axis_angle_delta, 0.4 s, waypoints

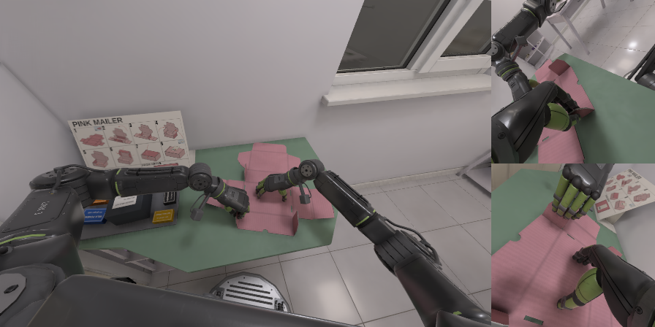R 455 -44 797, 1 2 -100, 3 100 2, 90, tips 15 -6 124, 21 99 125, 4 98 125, -12 100 122, -28 100 105. L 343 77 834, 1 0 -100, 0 100 0, 1, tips 15 -37 125, 21 -53 126, 4 -52 126, -12 -52 122, -28 -53 109. Base. Head 9 49. Camera 95 10 1405, 65 10 -75, 15 -99 0

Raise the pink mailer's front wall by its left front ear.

right position: -0.1 -0.1 -1.7; rotation: -0.94 0.31 -0.11 3.4; gripper: 9.6; thumb: 0.1 0.1 0.0; index: 0.0 0.0 0.0; middle: -0.6 1.6 -0.1; ring: 0.0 0.0 0.0; little: 0.0 0.1 -0.1
left position: 0.8 0.1 0.4; rotation: 0.22 -0.98 -0.02 0.5; gripper: 0.0; thumb: 0.3 -2.4 -1.0; index: -0.1 1.2 -0.6; middle: 0.0 0.6 -0.4; ring: 0.0 0.5 -0.2; little: 0.0 0.4 0.0
base: 0.0 0.0 0.0
head: -0.1 0.0
